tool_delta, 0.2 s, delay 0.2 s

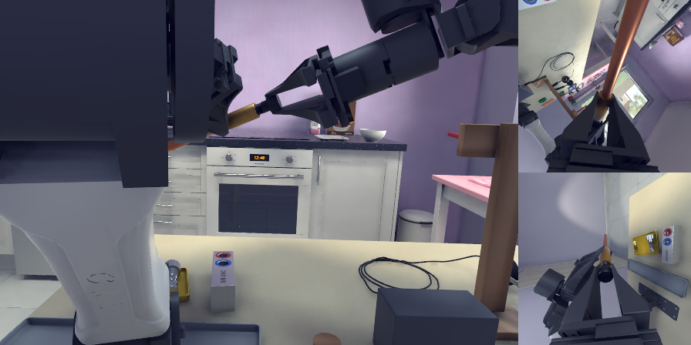R 24 -7 506, -89 39 23, 43 89 14, 23. L -56 29 519, 66 41 64, -17 -74 65, 21. Camera 288, 1 19 98, 100 -3 0

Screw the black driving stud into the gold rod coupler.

R499502498500501524490 L498500501500499501490
